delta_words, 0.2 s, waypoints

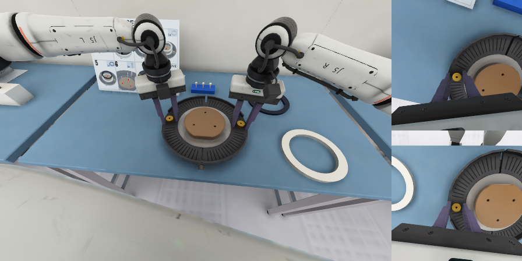R 160 354 302, 0 100 -1, -97 0 24, 36. L -96 354 328, 1 100 0, 95 0 31, 36. Camera 413, 0 79 61, 100 0 0

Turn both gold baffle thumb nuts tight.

R right 1 ccw 51 L up 1 ccw 48
